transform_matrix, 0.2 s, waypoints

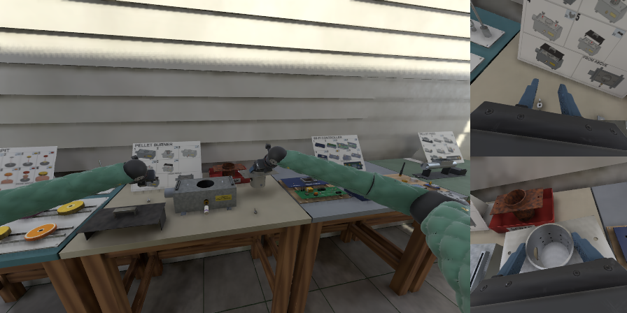R 948 -309 148, 76 13 -63, 17 -99 0, 88. L 978 297 116, 77 13 -62, 17 -99 0, 40. Base. Camera 158 -20 496, 93 -18 -31, -19 -98 0
right matrix: 0.622 0.169 0.765 0.948 0.105 -0.986 0.133 -0.309 0.776 -0.002 -0.630 0.148; gripper: 0.088
left matrix: 0.611 0.166 0.774 0.978 0.101 -0.986 0.132 0.297 0.785 -0.002 -0.619 0.116; gripper: 0.040
base: 0.000 0.000 0.000

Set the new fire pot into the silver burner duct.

right matrix: 0.609 0.170 0.775 0.936 0.105 -0.986 0.133 -0.236 0.786 0.000 -0.618 0.224; gripper: 0.077
left matrix: 0.613 0.170 0.772 0.977 0.105 -0.985 0.134 0.298 0.783 -0.001 -0.622 0.116
